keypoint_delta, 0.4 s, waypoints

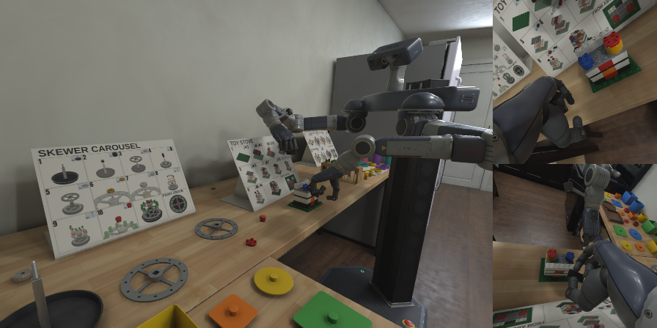R 195 171 991, 25 96 9, 38 -1 -92, 4, tips 18 33 106, 19 59 109, 7 44 65, -10 42 58, -22 41 53. L 279 296 788, 0 100 1, 82 0 -57, 14, tips 18 -27 106, 17 -67 108, 7 -43 74, -10 -40 66, -22 -39 60. Base. Camera 373, 1 21 98, 100 -2 0

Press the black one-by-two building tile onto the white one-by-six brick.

R538547461488500507494500522t500502498i501495498m500500501r500500500l500500500 L500501500497499502504499497t500500500i500500500m500500500r500500499l500500500 B500500500
